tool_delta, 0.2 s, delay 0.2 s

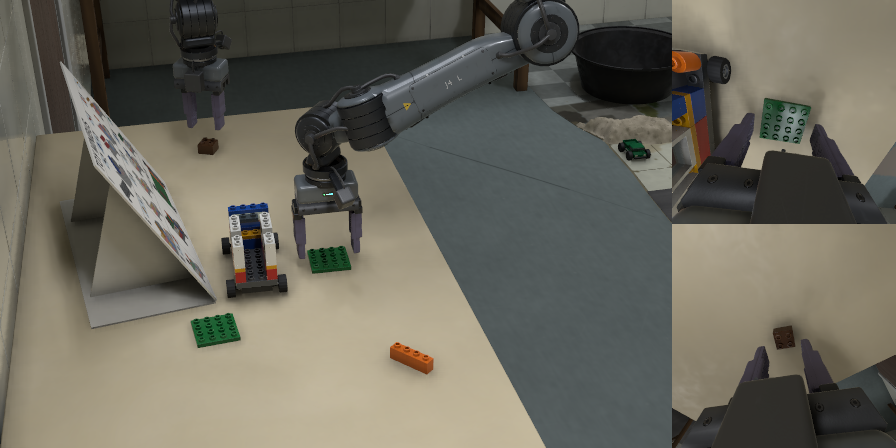R -275 860 1908, 0 100 0, -97 0 26, 45. L -36 896 1488, 0 100 0, 99 0 16, 77. Base. Camera 925, -1 50 87, 100 3 0

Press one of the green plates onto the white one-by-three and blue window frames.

L500500516500500500500 B500500500
